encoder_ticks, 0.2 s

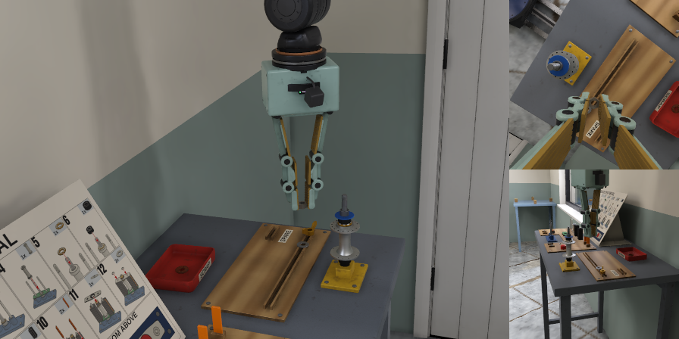R joints 8 41 95 0 42 -124, 845 -110 150, 1 0 -100, 89 45 1, 16. Torso joints 164. Camera 548 862 612, 34 -86 -37, -94 -35 -6
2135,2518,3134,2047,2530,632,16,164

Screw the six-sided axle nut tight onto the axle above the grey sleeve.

2133,2473,3158,2048,2565,519,9,164
